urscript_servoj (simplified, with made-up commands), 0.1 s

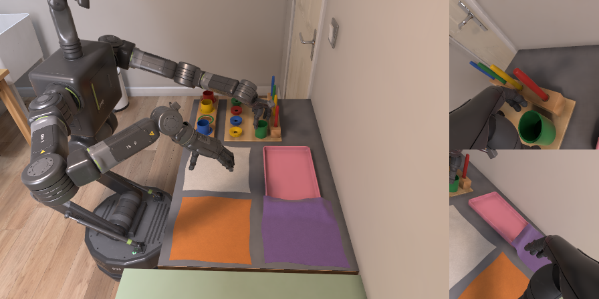R joints 100 61 -86 106 76 -66 33, 531 -263 211, 0 0 -100, 97 26 0, 96, tips 15 -12 123, 21 106 124, 4 106 125, -13 107 122, -28 104 102. L joints 75 2 -55 45 15 -100 90, 668 148 80, -1 0 -100, -47 -88 1, 67, tips 15 -7 125, 24 -89 126, 6 -89 126, -10 -40 66, -21 -39 59. Torso joints 252. Base. Camera 696 -934 891, -13 73 -67, 99 14 -4
right: servoj([1.7390, 1.0707, -1.4998, 1.8495, 1.3179, -1.1468, 0.5769])
right: rq_move(0)
right: set_thumb([0.015, -0.012, 0.123])
right: set_index([0.021, 0.106, 0.124])
right: set_middle([0.004, 0.106, 0.125])
right: set_ring([-0.013, 0.107, 0.122])
right: set_little([-0.028, 0.104, 0.102])
left: servoj([1.3060, 0.0398, -0.9668, 0.7821, 0.2643, -1.7381, 1.5683])
left: rq_move(76)
left: set_thumb([0.015, -0.007, 0.125])
left: set_index([0.024, -0.089, 0.126])
left: set_middle([0.006, -0.089, 0.126])
left: set_ring([-0.010, -0.040, 0.066])
left: set_little([-0.021, -0.039, 0.059])
set_torso([0.252])
set_base([0.000, 0.000, 0.0000])

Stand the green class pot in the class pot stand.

left: servoj([1.2888, 0.0349, -0.9697, 0.7659, 0.2553, -1.7132, 1.5768])
left: rq_move(72)
left: set_thumb([0.015, -0.005, 0.124])
left: set_index([0.024, -0.090, 0.126])
left: set_little([-0.021, -0.039, 0.060])
